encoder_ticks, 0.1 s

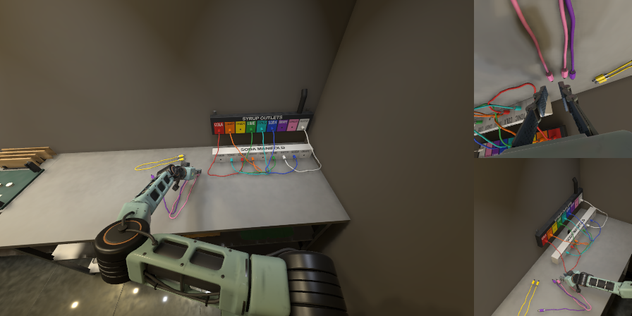R joints -80 87 -65 83 54 24 38, 635 328 58, 69 -19 -70, 28 96 1, 30. Torso joints 416. Base. Head -4 44. Camera 2 129 756, 72 -5 -69, -7 -100 0
1137,3035,1313,2988,2668,2316,2483,30,416,0,0,2048,2003,2548

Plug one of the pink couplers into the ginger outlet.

1143,3054,1330,2980,2674,2295,2487,30,416,0,0,2048,2005,2550
